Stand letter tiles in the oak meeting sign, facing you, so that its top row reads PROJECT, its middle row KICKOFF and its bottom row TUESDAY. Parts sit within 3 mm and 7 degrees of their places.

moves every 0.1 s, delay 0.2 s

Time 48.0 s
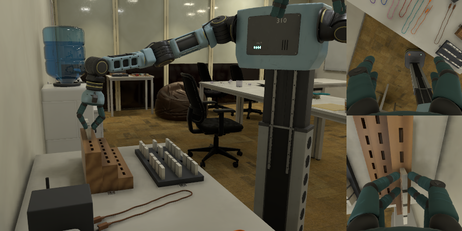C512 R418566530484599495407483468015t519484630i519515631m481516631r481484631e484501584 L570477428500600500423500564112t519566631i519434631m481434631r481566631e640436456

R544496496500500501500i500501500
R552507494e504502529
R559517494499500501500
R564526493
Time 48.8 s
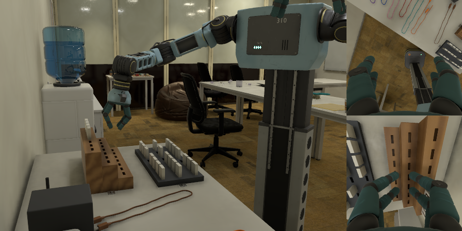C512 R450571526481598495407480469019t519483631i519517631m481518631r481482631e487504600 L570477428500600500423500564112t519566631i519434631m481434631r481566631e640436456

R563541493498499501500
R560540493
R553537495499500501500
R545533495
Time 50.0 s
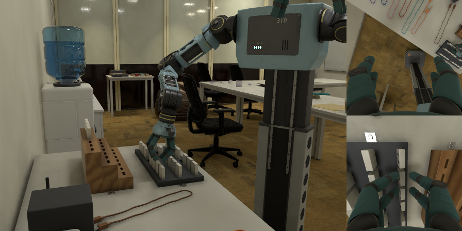C512 R483596522479598493408478468019t519483631i519517631m481518631r481482631e494517599 L570477428500600500423500564112t519566631i519434631m481434631r481566631e640436456

R501505500
R501510500
R501514500
R500514501t500505500i500496500m500495500r500505500
R501511501
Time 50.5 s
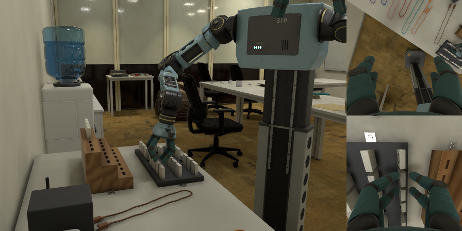C512 R483598522479598493408478468019t519483631i519517631m481518631r481482631e495518598 L570477428500600500423500564112t519566631i519434631m481434631r481566631e640436456

R501507501t500505500m500495500r500505500
R501504501t500505500i500496500m500495500r500505500
Rt500499500i500501500m500498500r500505500
Rt500503499i500495498m500495498r500505498
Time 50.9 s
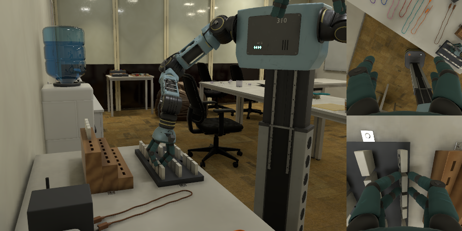C512 R483601522479598493408478468010t519488631i519514631m481514631r481487631e496519597 L570477428500600500423500564112t519566631i519434631m481434631r481566631e640436456

R500499501t500508496i500487494m500486493r500512494
R500490500t500513494i500480491m500478489r500520490e495494501
R499480500t500513494i500480491m500478489r500521489
R496469499i500482491
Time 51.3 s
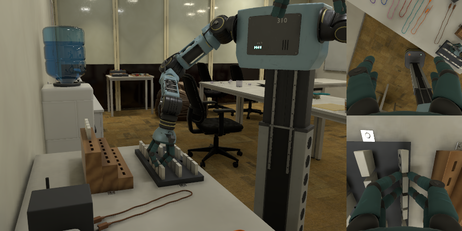C512 R483601522479598493408478468005t519490630i519511630m481512631r481489631e495519597 L570477428500600500423500564112t519566631i519434631m481434631r481566631e640436456

R490463498
R481459496
R471457493
R459455491500500499500
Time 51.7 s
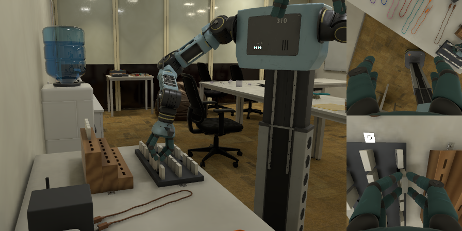C512 R481591522479597493408478468004t519490630i519511630m481512631r481489630e492515599 L570477428500600500423500564112t519566631i519434631m481434631r481566631e640436456

R451455490
R444456490500500498500
R441458490
R438461491501500499500
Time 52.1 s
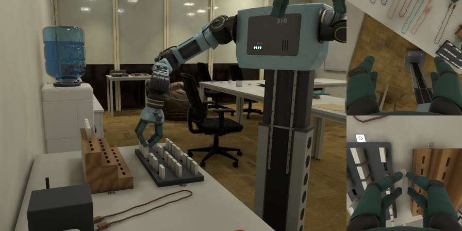C512 R468578519480598493408479468005t519490630i519511630m481512630r481489631e489510597 L570477428500600500423500564112t519566631i519434631m481434631r481566631e640436456

R438464492501500499500
R438470495
R439476498500500499500
R443484502
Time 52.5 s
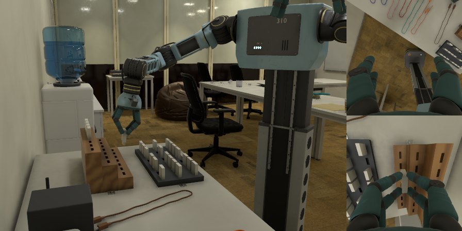C512 R448566516482598494407481468006t519490630i519512630m481512630r481489631e486506589 L570477428500600500423500564112t519566631i519434631m481434631r481566631e640436456

R448492506
R456502510
R464509513
R477512511501500501500
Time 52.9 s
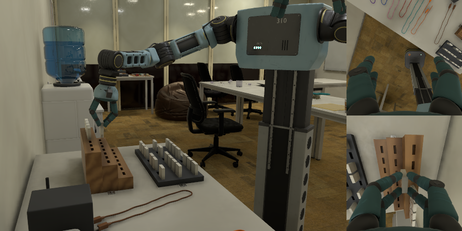C512 R429561516484599494407483468006t519490630i519512630m481512630r481489631e485503580 L570477428500600500423500564112t519566631i519434631m481434631r481566631e640436456

R489512507
hold
R500504502500500501500
hold
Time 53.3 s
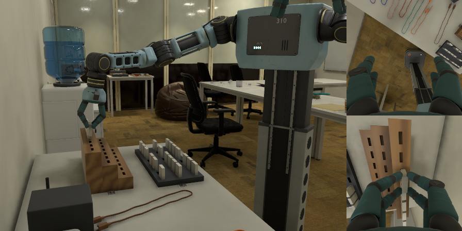C512 R422565519484599495407483468006t519490630i519512630m481512630r481489631e486502575 L570477428500600500423500564112t519566631i519434631m481434631r481566631e640436456

hold
hold
hold
hold
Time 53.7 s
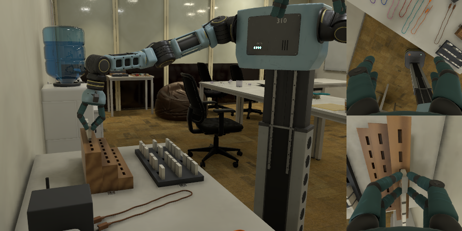C512 R421566519483598494407482468006t519490630i519512630m481512630r481489631e486502576 L570477428500600500423500564112t519566631i519434631m481434631r481566631e640436456

R503499501
Ri500479490m500480490
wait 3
R502500501500499499500
R502501500501498497500
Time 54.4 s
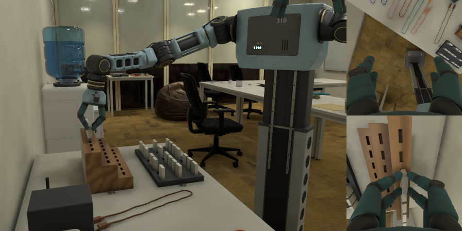C512 R422566519483598494407482468006t519490630i519512630m481512630r481489631e486503576 L570477428500600500423500564112t519566631i519434631m481434631r481566631e640436456

R502502500
R502503500
R502504501500499500500
R501505501
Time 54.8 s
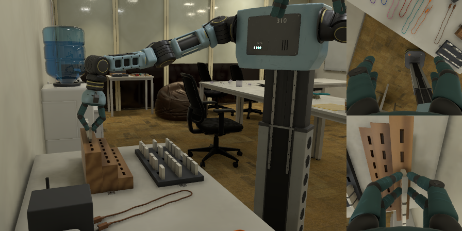C512 R422567519486599495407485466006t519490630i519512630m481512630r481489631e486502574 L570477428500600500423500564112t519566631i519434631m481434631r481566631e640436456

R501507502
R501508501
hold
hold
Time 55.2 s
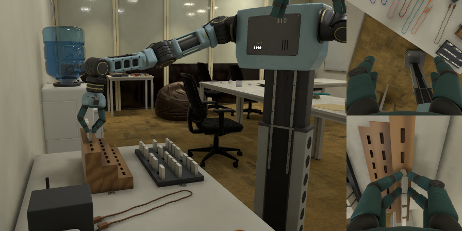C512 R422569519486599495407485466006t519490630i519512630m481512630r481489631e486503573 L570477428500600500423500564112t519566631i519434631m481434631r481566631e640436456

hold
R502499501
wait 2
R502499501t500506497i500489495m500490496r500511495
R503500501t500500499i500501500m500499500r500499500
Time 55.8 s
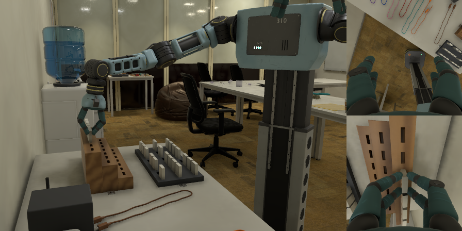C512 R422570519486599495407485466006t519490630i519512630m481512630r481489631e487503573 L570477428500600500423500564112t519566631i519434631m481434631r481566631e640436456

R503499501t500498500i500502500m500502500r500498500
R503497501t500496500i500505500m500504500r500496500
R503491501m500504500
R503484501
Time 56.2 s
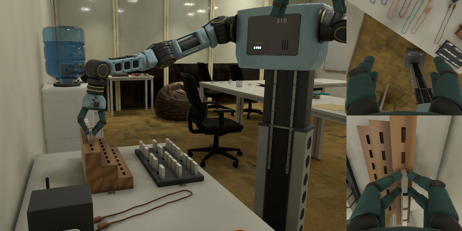C512 R422570519486599495407485466012t519487630i519515630m481514631r481486631e486503573 L570477428500600500423500564112t519566631i519434631m481434631r481566631e640436456

R506475502t500497501i500501501r500498500e494491510
R510467504t500497501m500501500r500498500
R519465507m500501500
R527467510
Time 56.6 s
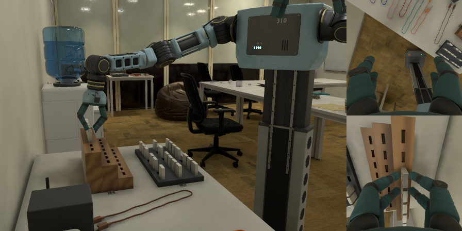C512 R423564520485599495407485466017t519484631i519517631m481517631r481483631e485501577 L570477428500600500423500564112t519566631i519434631m481434631r481566631e640436456

R529474511t500499500i500501500
R525482510
R517490507
R510495503
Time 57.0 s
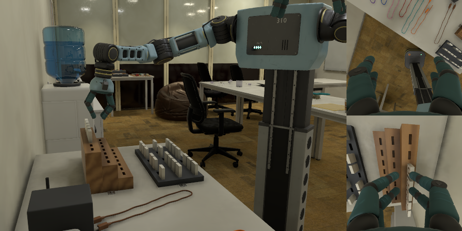C512 R431555523485599495407484466019t519482631i519518631m481518631r481483631e484500588 L570477428500600500423500564112t519566631i519434631m481434631r481566631e640436456

hold
hold
hold
hold
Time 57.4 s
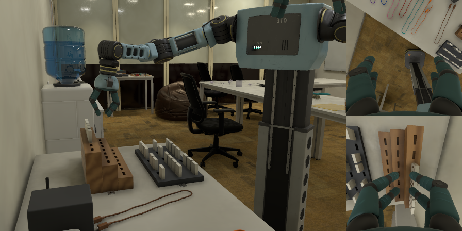C512 R433554523486599495407485466020t519482631i519518631m481518631r481483631e484500590 L570477428500600500423500564112t519566631i519434631m481434631r481566631e640436456

R500500503
R497505510502502504500
R491514525504505510500
R486524544506508517500e503496533
R486533563507508523500e505491547
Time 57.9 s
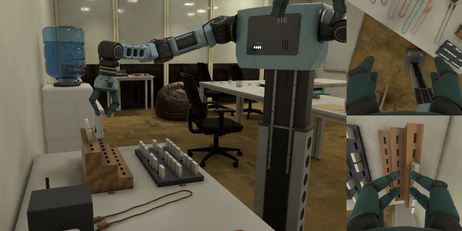C512 R432555526482598497407482467020t519482631i519518631m481518631r481483631e484500592 L570477428500600500423500564112t519566631i519434631m481434631r481566631e640436456

R493540578507505527500e509482560
R510545588505501526500e515474567
R534547593502495520500e520461569
R563545594498491510500
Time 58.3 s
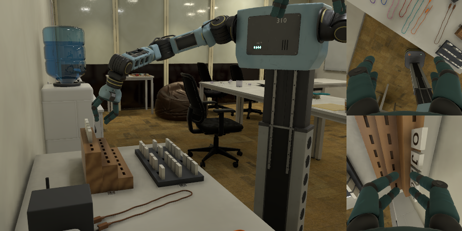C512 R428569552453588506415456471020t519482631i519518631m481518631r481482631e487495610 L570477428500600500423500564112t519566631i519434631m481434631r481566631e640436456

R590539591495490498500
R611529586494492486500
R621517578494495478500
R618505566494499475500
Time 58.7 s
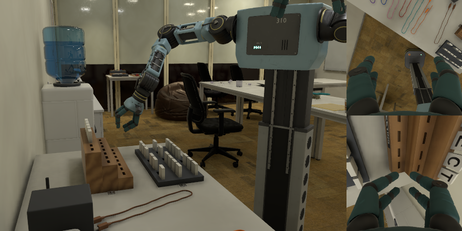C512 R456581581453588497418455464020t519482631i519518631m481518631r481482631e494477628 L570477429500600500423500564112t519566631i519434631m481434631r481566631e640436456

R603496552495502476500e517449505
R577492535497504481500e512462500
R547493520499503487500
R523497509
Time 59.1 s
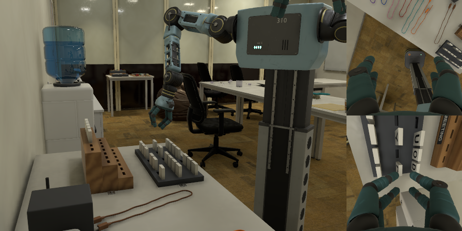C512 R488581597475596492409474467020t519482631i519518631m481518631r481482631e501459632 L570477428500600500423500564112t519566631i519434631m481434631r481566631e640436456

hold
hold
hold
hold
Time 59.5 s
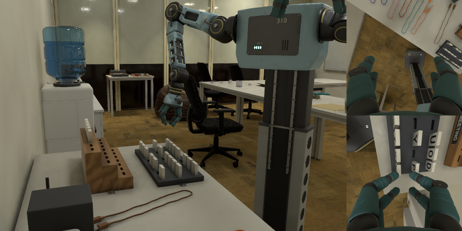C512 R491581598479597493408478468020t519482631i519518631m481518631r481482631e501456632 L570477428500600500423500564112t519566631i519434631m481434631r481566631e640436456

hold
hold
R500499500
hold
R500500500
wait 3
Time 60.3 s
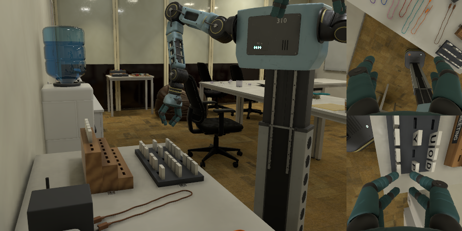C512 R491581598479597493408478468020t519482631i519518631m481518631r481482631e501457632 L570477428500600500423500564112t519566631i519434631m481434631r481566631e640436456

R501511500
R501524500
R501535500
R501538500
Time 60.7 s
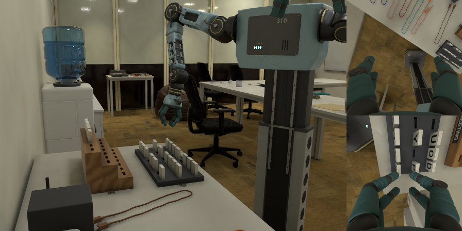C512 R491584598479597493408478468020t519482631i519518631m481518631r481482631e500460632 L570477428500600500423500564112t519566631i519434631m481434631r481566631e640436456

R501531500
R502521500
R502511500
hold
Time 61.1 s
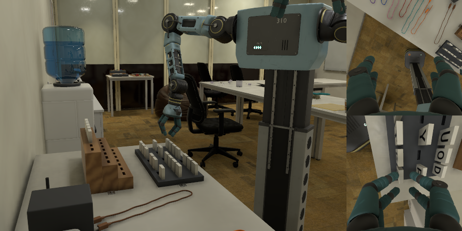C512 R491595598479597493408478468020t519482631i519518631m481518631r481482631e497470631 L570477428500600500423500564112t519566631i519434631m481434631r481566631e640436456

hold
hold
hold
R501505500
R502511500
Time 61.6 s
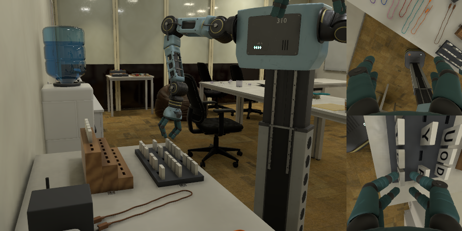C512 R491596598479597493408478468020t519482631i519518631m481518631r481482631e497472631 L570477428500600500423500564112t519566631i519434631m481434631r481566631e640436456

R502515500
R502514501t500504500i500495500m500495500r500504500
R501511501
R501507501t500504500i500495500r500504500
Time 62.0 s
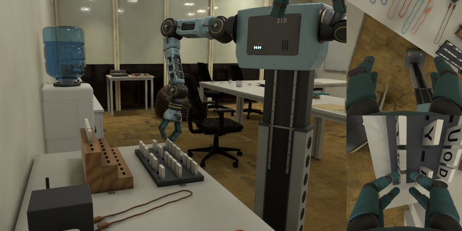C512 R491600598479597493408478468018t519483631i519518631m481517631r481483631e496476631 L570477428500600500423500564112t519566631i519434631m481434631r481566631e640436456

R501504500t500504500i500495500m500495500r500504500
R501502500t500504500i500495500m500495500r500504500
Rt500502500i500496499m500496499r500503499
R501498500t500506497i500487494m500488494r500511495
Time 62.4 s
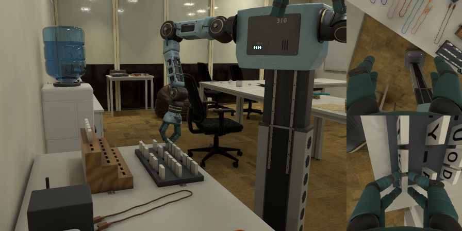C512 R491602598479597493408478468010t519487631i519513632m481513632r481487631e496477630 L570477428500600500423500564112t519566631i519434631m481434631r481566631e640436456

R501490500t500512494i500480489m500480489r500519490
R500480500t500513493i500478488m500478488r500521489
R496469500i500480490m500480490
R491463497r500520490
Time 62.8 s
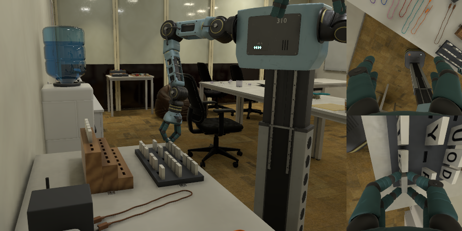C512 R491599598479597493408478468007t519488630i519511630m481511630r481488630e496475631 L570477428500600500423500564112t519566631i519434631m481434631r481566631e640436456

R483459488
R474458477
R468459464
R465461454500500499500
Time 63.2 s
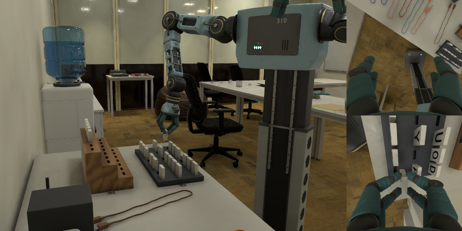C512 R486587595479597493408478468006t519488630i519511630m481511630r481488630e498464631 L570477428500600500423500564112t519566631i519434631m481434631r481566631e640436456

R465464447
R466468443
R468471440499500499500
R469473438499500499500
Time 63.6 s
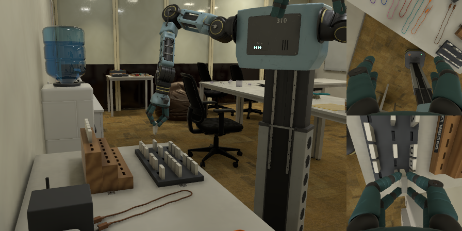C512 R474575579479598494408479468006t519488630i519511630m481511630r481488630e497461628 L570477428500600500423500564112t519566631i519434631m481434631r481566631e640436456

R469475437500500499500
R468477437500500499500
R467478436500500499500
R467479437
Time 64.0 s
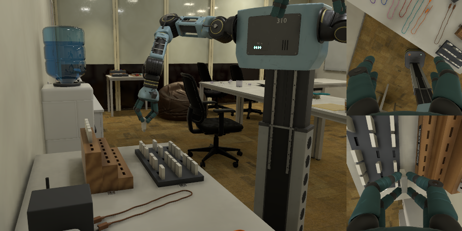C512 R463567559481598494407480468006t519488630i519511630m481511630r481488630e493475626 L570477428500600500423500564112t519566631i519434631m481434631r481566631e640436456

R467481436500500499500
R467482436
R465485436500500500500
R464487437500500500500e490528424
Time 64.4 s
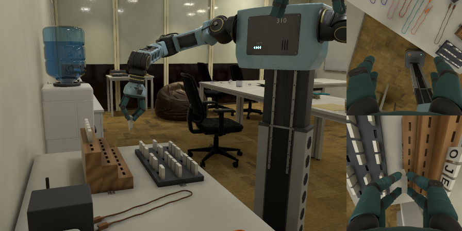C512 R451561536483598494407482468006t519488630i519511630m481511630r481488630e489499613 L570477428500600500423500564112t519566631i519434631m481434631r481566631e640436456

R462490439
R460494443
R460500452
R462506462500500502500
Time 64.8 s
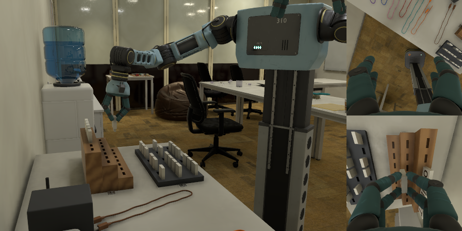C512 R440558519485599494407484468006t519488630i519511630m481511630r481488630e487506589 L570477428500600500423500564112t519566631i519434631m481434631r481566631e640436456

R467513476
R472518487500500502500
R481518496
R489514501
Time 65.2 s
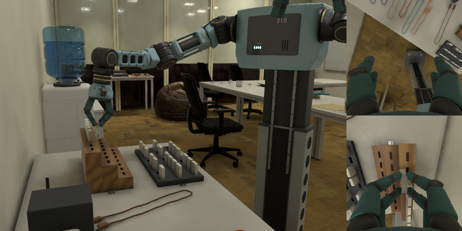C512 R429562508486599494407485468006t519488630i519511630m481511630r481488630e488504569 L570477428500600500423500564112t519566631i519434631m481434631r481566631e641436456

R495508503
hold
R500501502
hold
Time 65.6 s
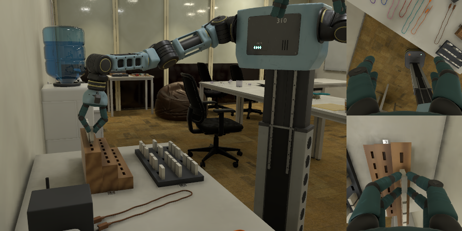C512 R426565508485599494407483468006t519488630i519511630m481511630r481488630e488503566 L570477428500600500423500564112t519566631i519434631m481434631r481566631e641436456

hold
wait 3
R502498502
hold
hold
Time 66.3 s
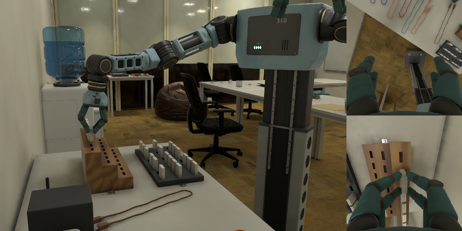C512 R425566508484599494407483468006t519488630i519511630m481511630r481488630e488503566 L570477428500600500423500564112t519566631i519434631m481434631r481566631e640436456

R502499502
hold
hold
hold
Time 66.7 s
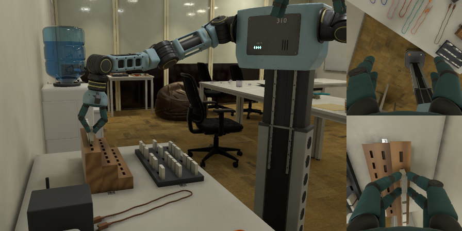C512 R426566509484599494407483468006t519488630i519511630m481511630r481488630e488503567 L570477428500600500423500564112t519566631i519434631m481434631r481566631e640436456

R501501501501500500500
R501503500
R501504500
R501504500
R501505501
